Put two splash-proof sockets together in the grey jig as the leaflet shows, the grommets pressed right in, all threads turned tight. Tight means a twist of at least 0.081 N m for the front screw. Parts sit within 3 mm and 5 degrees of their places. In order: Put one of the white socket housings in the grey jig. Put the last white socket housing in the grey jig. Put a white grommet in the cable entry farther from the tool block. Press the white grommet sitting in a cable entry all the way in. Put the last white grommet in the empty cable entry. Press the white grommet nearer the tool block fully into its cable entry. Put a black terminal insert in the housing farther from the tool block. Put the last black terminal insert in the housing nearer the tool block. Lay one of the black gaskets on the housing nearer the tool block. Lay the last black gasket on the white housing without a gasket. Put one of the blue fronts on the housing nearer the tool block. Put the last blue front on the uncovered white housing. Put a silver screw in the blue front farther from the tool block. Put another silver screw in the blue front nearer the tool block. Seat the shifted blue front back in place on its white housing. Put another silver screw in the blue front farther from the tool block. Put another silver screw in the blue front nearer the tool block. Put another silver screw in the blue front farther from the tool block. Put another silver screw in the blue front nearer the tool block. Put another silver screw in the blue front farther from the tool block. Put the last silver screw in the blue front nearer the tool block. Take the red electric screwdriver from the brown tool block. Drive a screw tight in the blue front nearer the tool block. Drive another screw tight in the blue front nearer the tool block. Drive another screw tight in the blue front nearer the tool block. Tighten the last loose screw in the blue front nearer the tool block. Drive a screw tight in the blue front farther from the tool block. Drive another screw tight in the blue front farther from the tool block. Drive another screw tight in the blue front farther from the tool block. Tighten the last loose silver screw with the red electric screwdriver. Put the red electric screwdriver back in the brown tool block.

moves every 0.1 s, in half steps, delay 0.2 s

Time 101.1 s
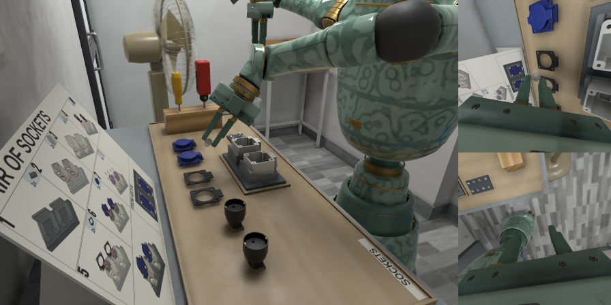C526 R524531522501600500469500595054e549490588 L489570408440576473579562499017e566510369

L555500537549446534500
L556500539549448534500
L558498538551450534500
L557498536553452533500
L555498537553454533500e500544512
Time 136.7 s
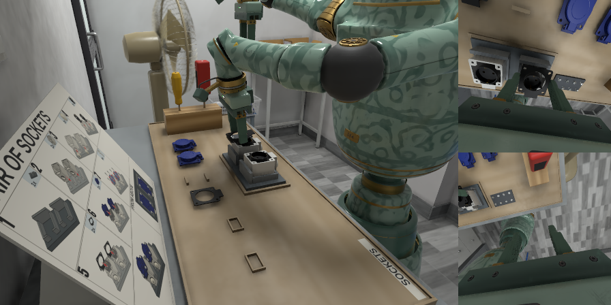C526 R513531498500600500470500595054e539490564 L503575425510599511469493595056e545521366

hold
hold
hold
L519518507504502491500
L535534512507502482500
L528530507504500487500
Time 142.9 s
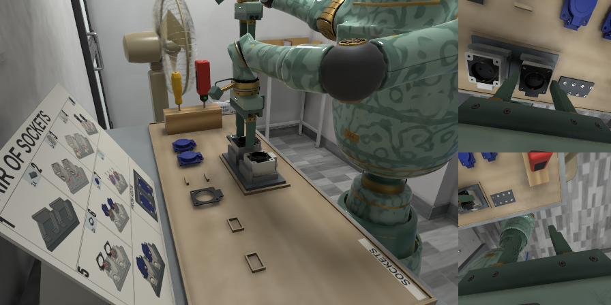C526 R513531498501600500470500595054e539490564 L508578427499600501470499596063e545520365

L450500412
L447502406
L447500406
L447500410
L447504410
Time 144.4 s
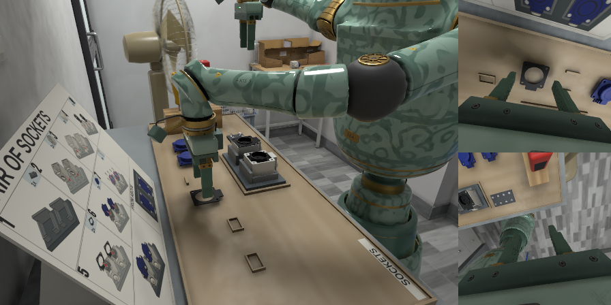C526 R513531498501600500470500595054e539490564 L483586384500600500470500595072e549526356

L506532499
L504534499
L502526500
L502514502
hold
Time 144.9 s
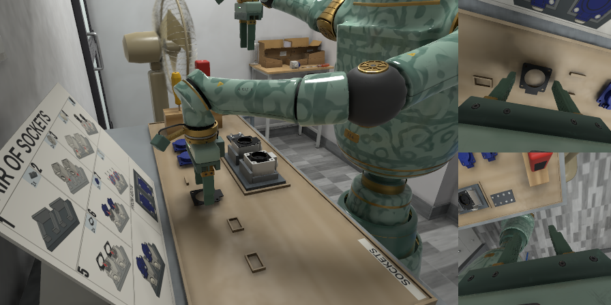C526 R513531498501600500470500595054e539490564 L484592384500600500470500595072e550530357

hold
L500498500500500500480
hold
hold
hold
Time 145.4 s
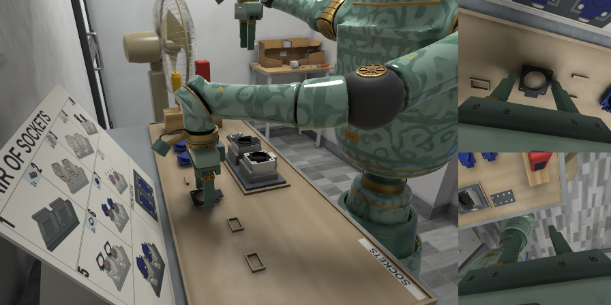C526 R513531498501600500470500595054e539490564 L484593384500600500470500595055e550530357

L502498500
L502486500
L505470503
L528458521501500496500
L553454537503500493500
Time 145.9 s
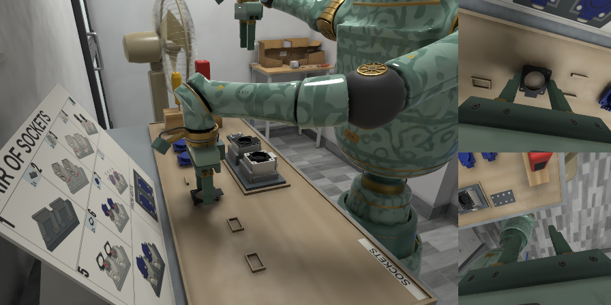C526 R513531498501600500470500595054e539490564 L484590385500600500470500595053e550529356

L570452548503500491500
L574452552502500489500
L574452552504500487500
L572454548504500487500
L558462538502500489500
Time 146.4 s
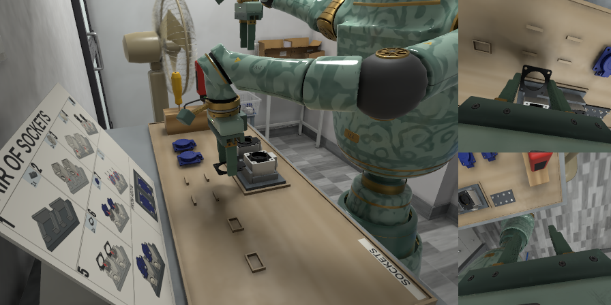C526 R513531498501600500470500595054e539490564 L501578396507600502470500595053e552522349

L539474527
L521486515501500496500
hold
hold
hold
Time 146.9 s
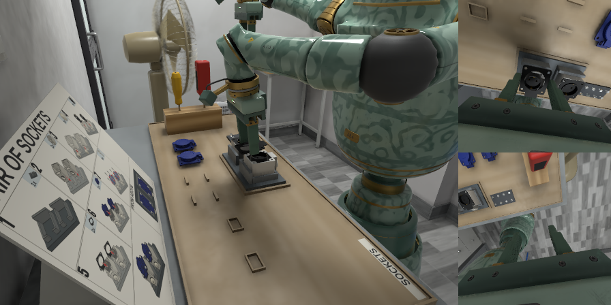C526 R513531498501600500470500595054e539490564 L509573402511599503469500595053e552517348

R480520481 L520518509508500490500
R459540463 L535536514513498481500
R444554447 L526532508510498486500
R439558444 L511514502
R441562444 L506502501
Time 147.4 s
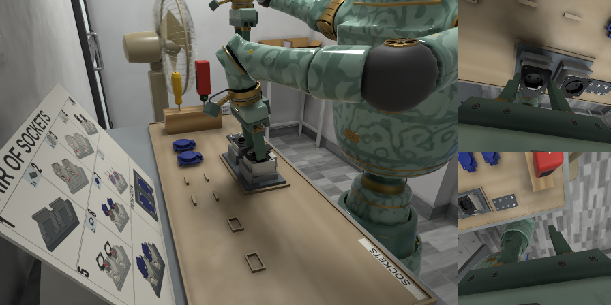C526 R505538492501600501470500595054e532489558 L514578404520598510468497595053e553522348

R439562444 L509500503
R436562440 L509500503498500502500
R436560440 L506502501497500509500
R439560442 L504502501495500517497e510510488
R441560442 L502504502494500521500
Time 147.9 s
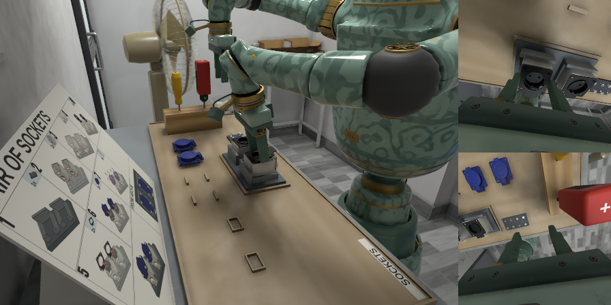C526 R489555477501600501470499595054e518493542 L515579405517598509469497595055e554522346

R439562442 L500504500494500521500
R437562442 L498504498495500517500
R437562442496500503500 L498502498496500511500
R439560442
R444558447 L498502500
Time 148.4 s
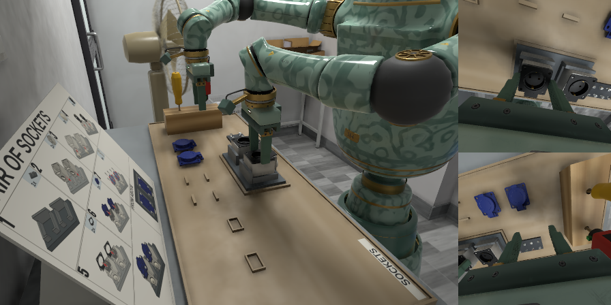C526 R473571462501600500470500595054e508501522 L515579405501600503469497595056e555523344

R453554454 L498502500500500500505
R468548469
R481538483 L500502500
R491522494
hold
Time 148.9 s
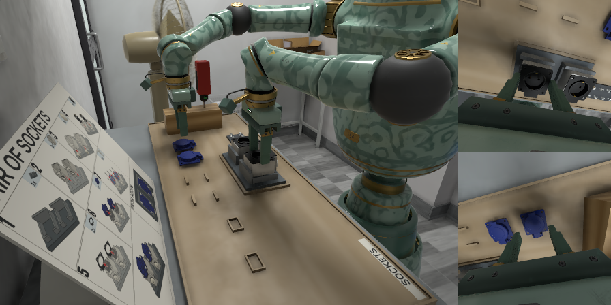C526 R462584452501600500470500595054e505510507 L515580405501600503469498595056e555523344

hold
hold
hold
hold
R503518504 L500500500
R505534505
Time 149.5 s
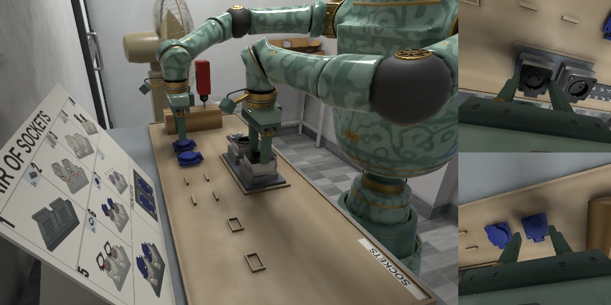C526 R462585452500600500470500595054e505511507 L515580405501600503469498595056e555523344

R505536503
R502526502 L500500500500500502510
R502516500 L500500500502500502506
R500506500500498500500
hold
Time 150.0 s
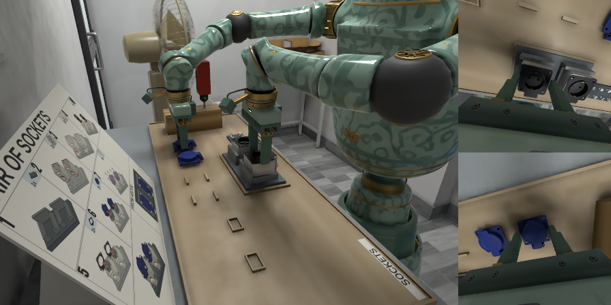C526 R463593453500600500470500595054e505515507 L515580405500600503469497595062e556524344

hold
hold
R502498500500500500482 L502498500
hold
R500498500
hold
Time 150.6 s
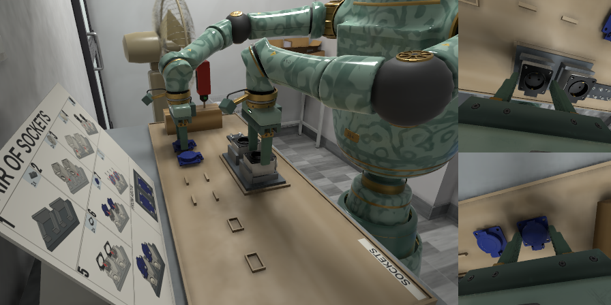C526 R463593453500600500469500595045e505515506 L515580405500600504469496595062e556524344

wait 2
L500492500
L500476500
R502490502 L509466482498500500500
R502476502 L526466451
R518466489 L536466427
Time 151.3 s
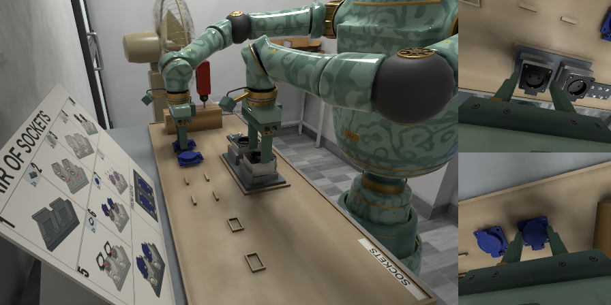C526 R462593453500600500469500595045e505515507 L515576404500600504469496595062e556521342

R551464468501500496500 L542464415
R577464454503500493500 L541464411498502498500
R586462448504498491500 L541464411e566482439
R588462448504498491500 L541464413498500498500
R590462447503500491500 L543464411
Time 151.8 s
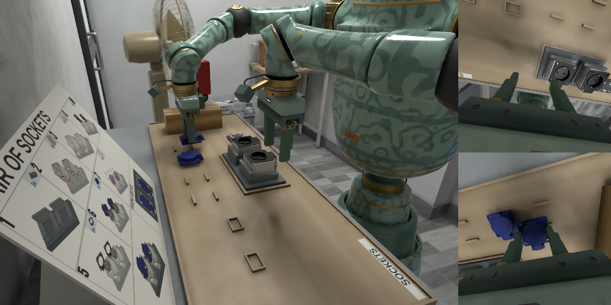C526 R474584446503600501469500595045e505508506 L525567384500600503470497595062e571514326

R588460448503500491500 L541464411498500500500
R588462448503498491500 L541464413
R577468454501498494500 L541464413498500498500
R559476465501500494500 L541462411
R535484480 L541462413496500499500
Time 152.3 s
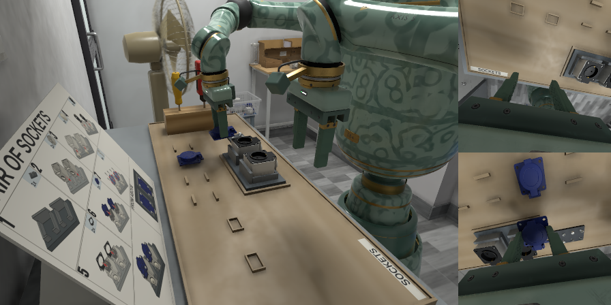C526 R496574432509600504468500595045e505503498 L536558362499600502470498595062e592509314

R515492491 L541464413
L536470427
L527478444
L514486467
L507492484
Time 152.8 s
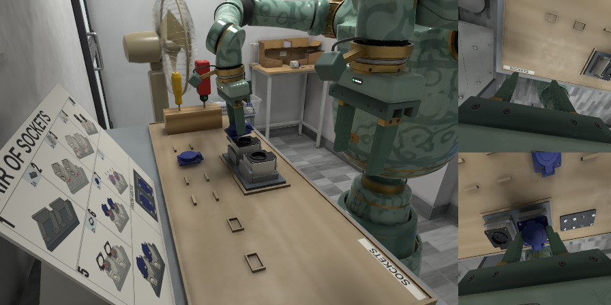C526 R503572428512599504468500595045e506502496 L546549341500600501470499595062e610507310

hold
hold
hold
R511512502
R519524507
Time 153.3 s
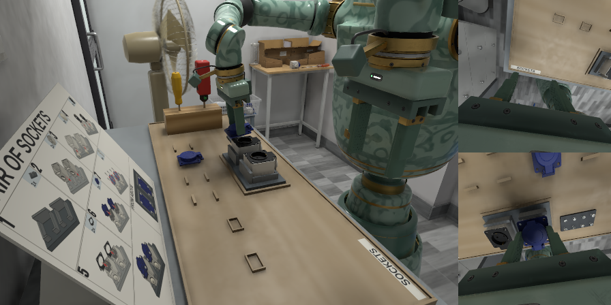C526 R502572428512599504468500595045e506502496 L547548338500600500469500595062e611507309

R522526508
R519522505
R511514502
R504508501
hold
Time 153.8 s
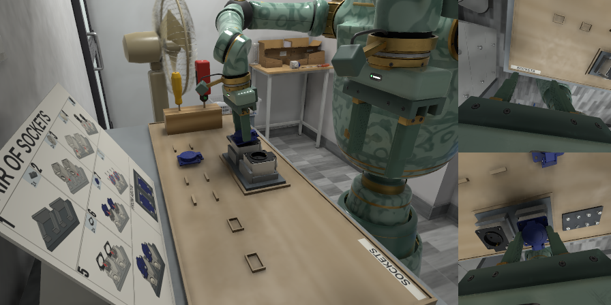C526 R507577429512599504468500595045e505506497 L547548338500600500469500595062e611507309

R502502502
R505500503
R507500503
R507500503499500504500
R504500501497498509500
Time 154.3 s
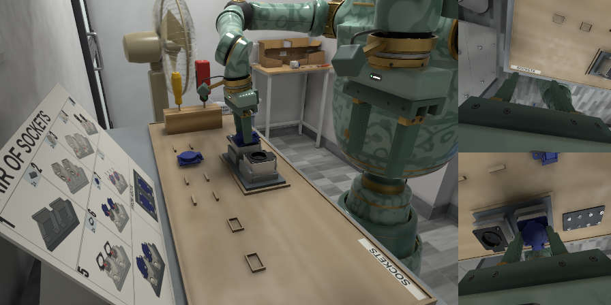C526 R507578430511599504468500595045e505506497 L547548338500600500469500595062e611507309

R502502502496498513500
R500504500494500513500
R498504500496500511500
R498502500499500506500
L500500500
